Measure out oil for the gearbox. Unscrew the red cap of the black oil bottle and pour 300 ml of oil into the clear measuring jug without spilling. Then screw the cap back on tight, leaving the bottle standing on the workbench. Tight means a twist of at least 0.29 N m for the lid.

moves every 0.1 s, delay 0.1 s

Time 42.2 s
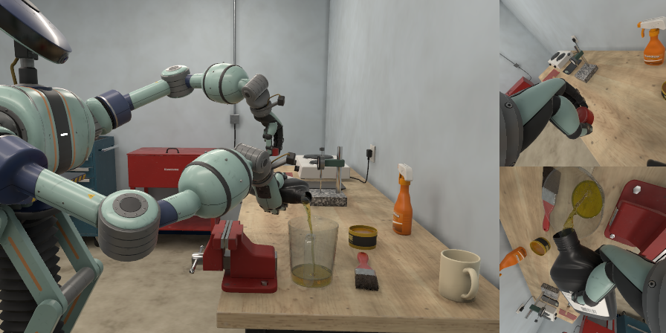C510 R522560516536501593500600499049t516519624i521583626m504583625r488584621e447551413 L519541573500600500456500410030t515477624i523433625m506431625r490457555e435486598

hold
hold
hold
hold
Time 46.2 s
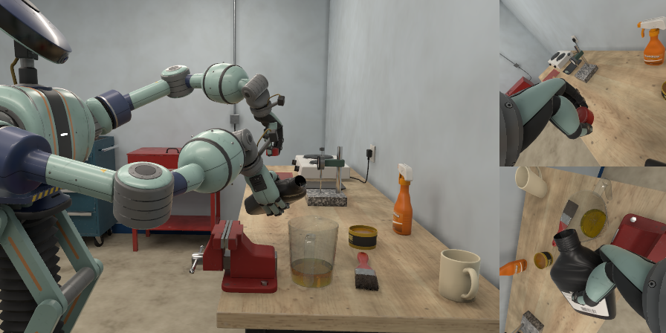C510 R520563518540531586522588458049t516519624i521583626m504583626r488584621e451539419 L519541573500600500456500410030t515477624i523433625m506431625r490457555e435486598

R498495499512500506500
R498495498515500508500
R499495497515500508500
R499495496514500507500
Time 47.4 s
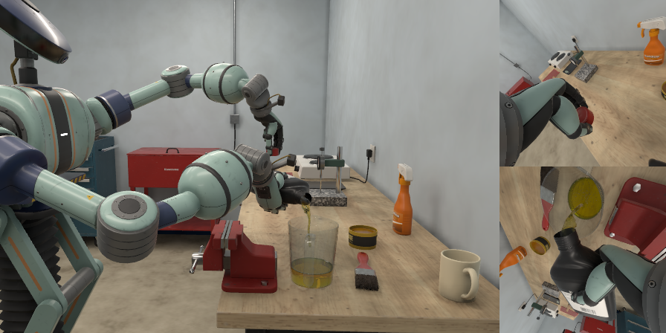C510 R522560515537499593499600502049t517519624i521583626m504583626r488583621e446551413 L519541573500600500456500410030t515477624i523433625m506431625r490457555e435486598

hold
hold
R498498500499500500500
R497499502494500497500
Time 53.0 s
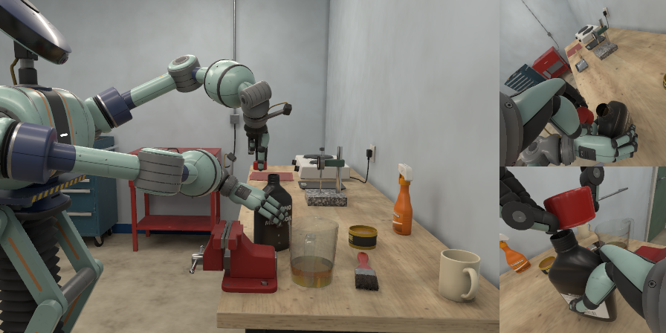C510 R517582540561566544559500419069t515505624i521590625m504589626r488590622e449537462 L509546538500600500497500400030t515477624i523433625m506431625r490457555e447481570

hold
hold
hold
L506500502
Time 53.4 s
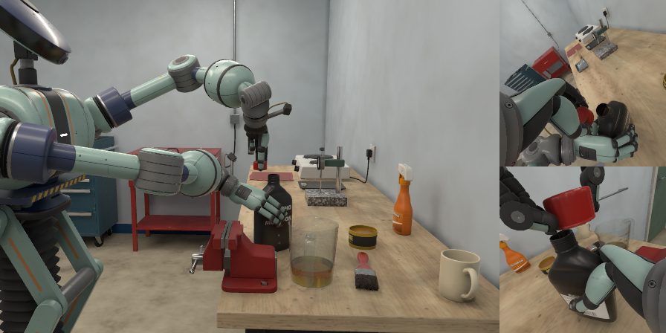C510 R517582540561566544559500419067t515505624i521588625m504588626r488589622e449537462 L509546538500600500497500400030t515477624i524433625m507431625r490457555e447481570

L515502503500499500500
L519503503
L518503503
L512505503500500500500
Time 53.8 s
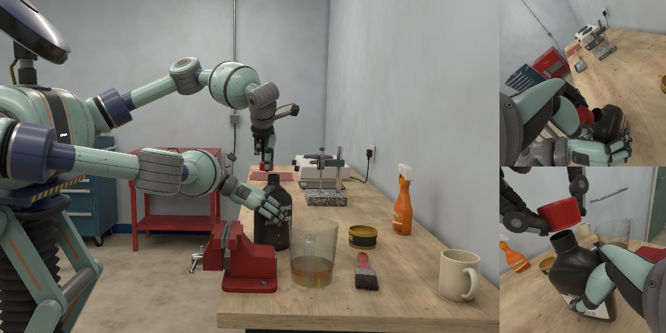C510 R517582540561566544559500419067t515505624i521588625m504588626r488589622e449537462 L515547540500600500498500400030t515477624i524433625m507431625r490457555e450485566

L505505501
L500504500
hold
hold
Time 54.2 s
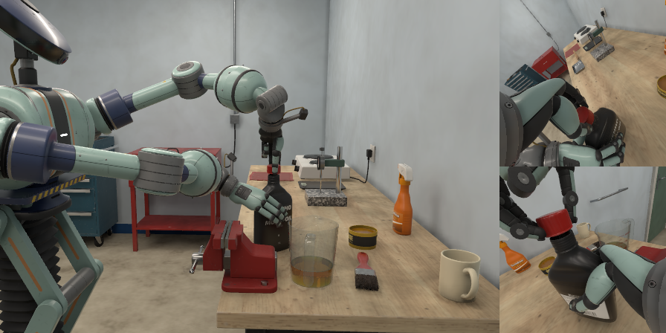C510 R517582540561566544559500419067t515505624i521588625m504588626r488589622e449537462 L518549540500600500498500400030t515477624i524433625m507431625r490457555e451486565

hold
hold
L498499501
L499499501
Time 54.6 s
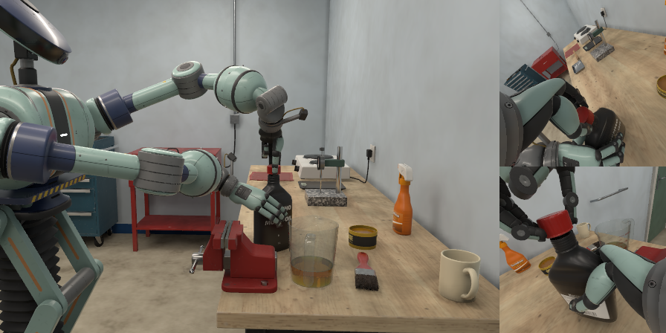C510 R517582540561566544559500419067t515505624i521588625m504588626r488589622e449537462 L518549540500600500498500400030t515477624i524433625m507431625r490457555e451486565

hold
L498500500
hold
hold
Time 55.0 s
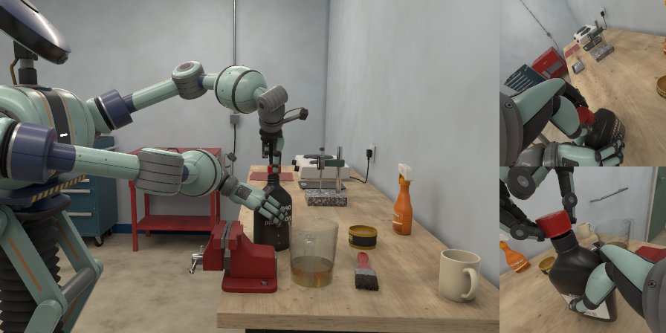C510 R517582540561566544559500419067t515505624i521588625m504588626r488589622e449537462 L519549540500600500498500400030t515477624i524433625m507431625r490457555e451487565

hold
L497500500
L496501500
L496502500
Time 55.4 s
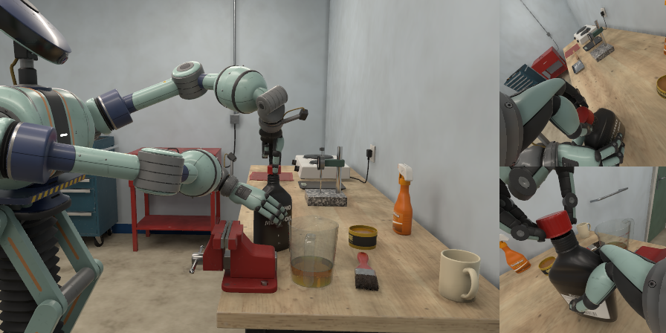C510 R517582540561566544559500419067t515505624i521588625m504588626r488589622e449537462 L518549540500600500498500400030t515477624i524433625m507431625r490457555e451487566

L497503500t506461485
L498504500
L498505500
L498506500
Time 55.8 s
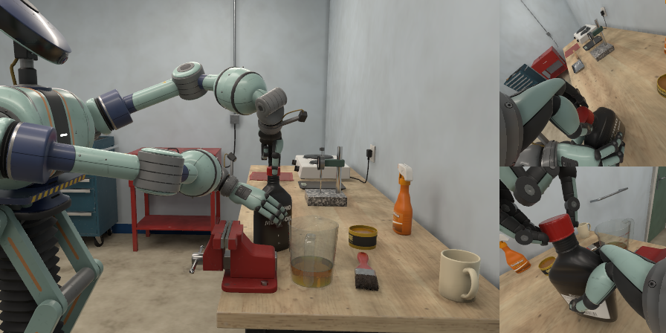C510 R517582540561566544559500419067t515505624i521588625m504588626r488589622e449537462 L518550540500600500498500400030t515477624i524433625m507431625r490457555e451487566

L498508500
L498511500
L498500500500500500500
Lt503462485i497520493
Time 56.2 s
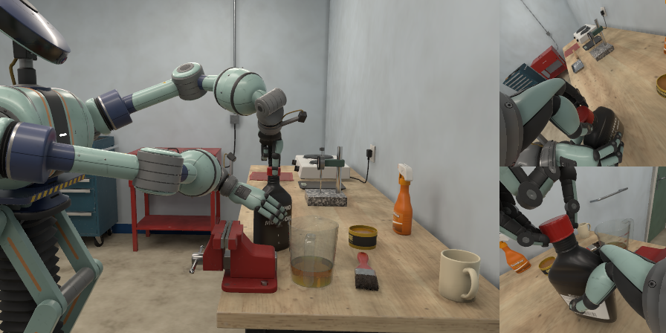C510 R517582540561566544559500419067t515505624i521588625m504588626r488589622e449537462 L518550540501600499498499400030t516477624i524432625m507430625r490457555e451487566

hold
R499499499
hold
hold
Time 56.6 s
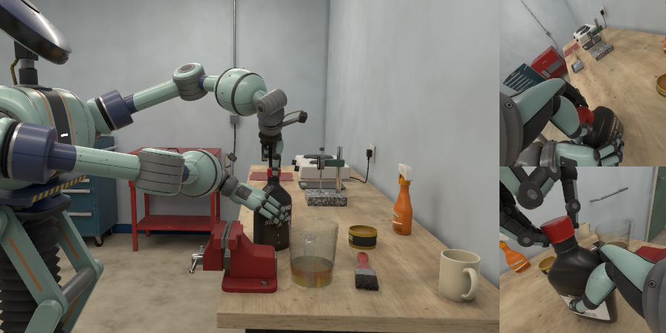C510 R518582540561566544559500419067t515505624i521588625m504588626r488589622e449537462 L518551540500600500498500400030t515477624i524433625m507430625r490457555e451487566

hold
L498501501500501501500
L498503500501501501500
L498504500
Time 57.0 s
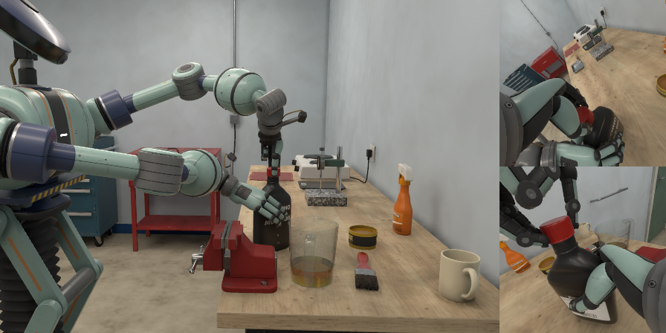C510 R517582540561566544559500419067t515505624i521588625m504588626r488589622e449537462 L518551540500600500497500400030t515477624i524433625m507430625r490457555e451488566

L498504500
L498504501
R498499500 L498504501t505461484
L498504501
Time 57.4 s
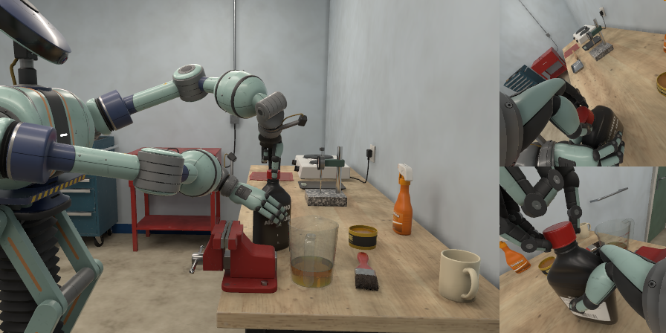C510 R517582540561566544559500419067t515505624i521588625m504588626r488589622e449537462 L518553540500600501497501400030t515477624i524433625m507430625r490457555e452489566

L498504500
L498504500
L497505500
L498500501
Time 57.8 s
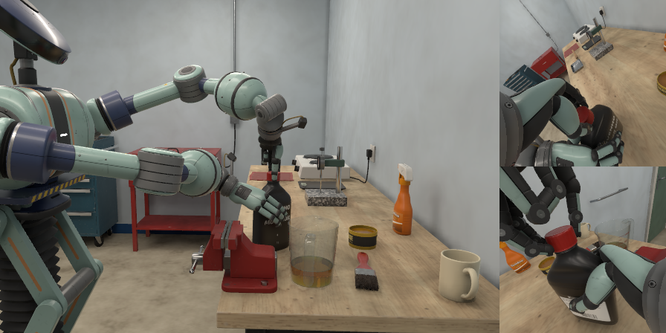C510 R517582540561566544559500419067t515505624i521588625m504588626r488589622e449537462 L518554540500600501497501400030t515477624i524433625m507430625r490457555e452489566

L499499501
hold
R499499499
hold
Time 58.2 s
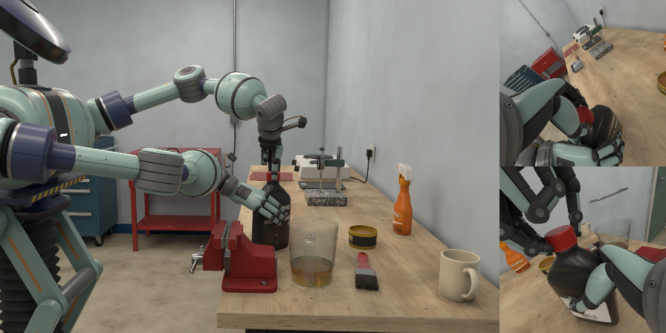C510 R517582540561566544559500419067t515505624i521588625m504588626r488589622e449537462 L518554540499600501497501400030t515477624i524433625m507431625r490457555e452489566

hold
Rt500503501i500499500m500499500r500499500
Rt500502501i500495500m500495500r500495500
Rt500501500
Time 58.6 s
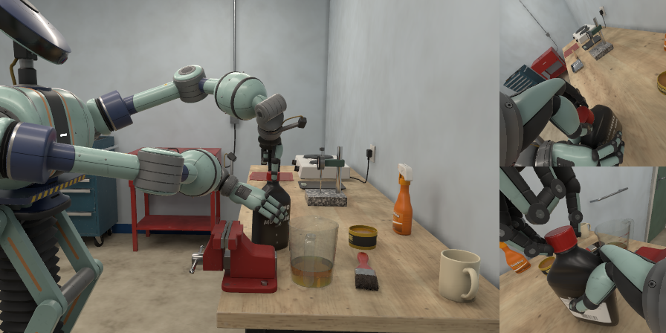C510 R517582540561566544559500419066t515506624i521588625m504587626r488588622e449537461 L518554540500600501497501400030t515477624i524433625m507431625r490457555e452489566

Rt500499500i500495500m500495500r500495500
Ri500495500m500495500r500495500
Ri500495500m500494500r500495500
Ri500495500m500494500r500495500
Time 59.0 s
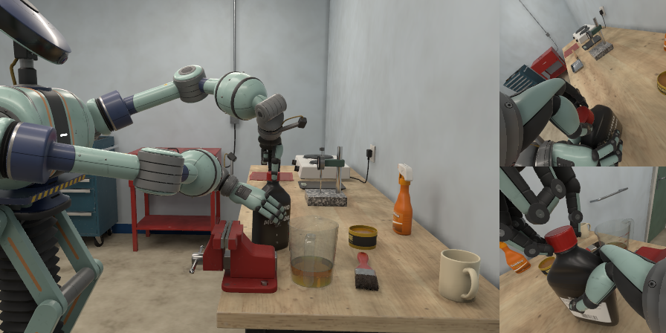C510 R517582539561566544559500419060t515505624i521581625m504580626r488581622e449537461 L518554540500600501497501400030t515477624i524433625m507431625r490457555e452489566

Ri500495500m500494500r500495500 Lt506461484
Ri500495500m500494500r500495500
Ri500495500m500499500r500495500
Ri500495500m500500499r500495500
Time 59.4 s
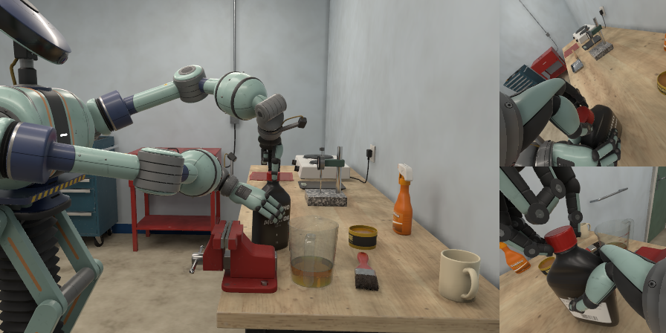C510 R517582539561566544559500419055t515504624i521575626m504575626r488575622e449537461 L518554540500600501497501400030t516477624i524433625m507431625r490457555e452489566

Rt500506500i500497500m500497499r500499500
Rt501523499i500490498m500492498r500497499
Rt502538494i499482495m501488497r500495499
Rt503542491i499479493m501487496r500494499 L498500500500502500500
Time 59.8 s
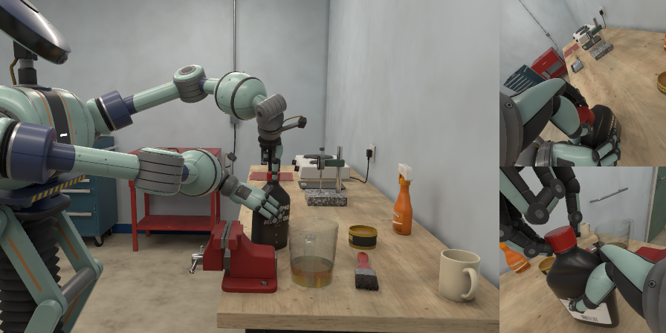C510 R517582539561566544559500419052t515506625i521573626m504573625r488574622e449537461 L518554540500600501497501400030t516477624i524433625m507431625r490457555e452489566

Rt503543490i499477493m501485496 L498501500499519500500
Rr501494499 L498501500498538500500
L497501501498549500500e489497532
L496501501499552500500
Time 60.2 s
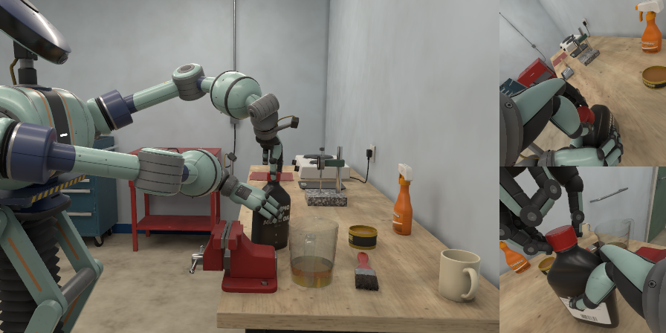C510 R517582539561566544559500419049t516508625i520572625m504572625r488573622e449537461 L518554540500600500462500407030t518477624i524433625m507431625r490457555e447486577

L496501500499553500500
L497501499499551500500t501461484m499518493e486511536
L497501499500551500500
L496501499500550501500
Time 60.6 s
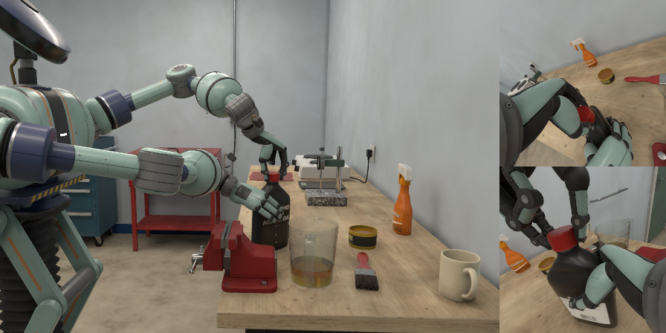C510 R517582540561566544559500419049t516508625i520572625m504572625r488572622e449537462 L518554540500600500409500459030t519477624i524432625m506431625r490457555e438488595

L496501500499546501500e491519523
Rt501542490r500494499 L497501500499540500500
L497501500499537500500
L497502500499536501500t500462484
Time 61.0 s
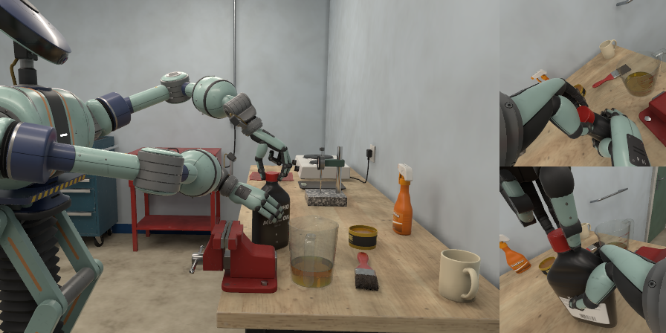C510 R517582540561566544559500419049t516508625i520572625m504572625r488572622e449537462 L517554540500600501402500522030t518477624i524432625m506431625r490457555e433494605

L498502500499535501500
L498501500499534501500e513532498
L497501500499536501500e519541493
Rt500542490 L497501500499538500500e523545487
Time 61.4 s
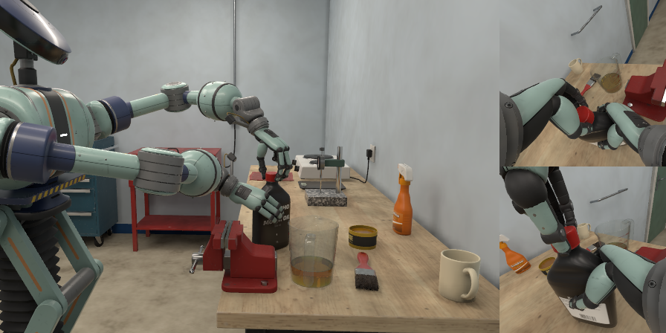C510 R517582540561566544559499419049t516508625i520572625m504572625r487572622e449537462 L517554540500600501426499567030t516477624i524432625m506430625r490457555e434505608

L497501500499533500500t501476493i498513497m500512496e523538482
L497500499499518500500t500496499i500502499m500502499
L497500499500506500500t501500500i500499500m500500499
Lt501500500m500499500
